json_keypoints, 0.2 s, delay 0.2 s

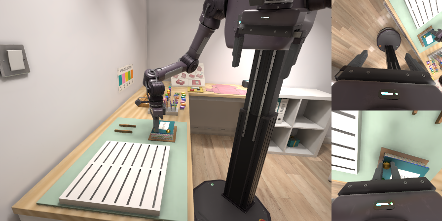R 387 -278 66, 0 0 -100, -42 -91 0, 22. L 397 162 421, -15 -10 -98, -1 -99 10, 110. Base. Camera 839 348 465, -59 -72 -36, -78 63 3
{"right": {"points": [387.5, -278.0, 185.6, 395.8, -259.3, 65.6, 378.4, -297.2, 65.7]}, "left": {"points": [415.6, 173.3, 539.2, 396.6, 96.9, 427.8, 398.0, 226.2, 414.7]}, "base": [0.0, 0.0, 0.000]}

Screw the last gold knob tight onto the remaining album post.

{"right": {"points": [388.2, -278.0, 186.0, 397.3, -275.9, 65.9, 377.6, -279.7, 66.0]}, "left": {"points": [415.5, 173.6, 539.4, 396.6, 97.1, 427.9, 398.1, 226.4, 414.7]}, "base": [0.1, 0.1, 0.000]}
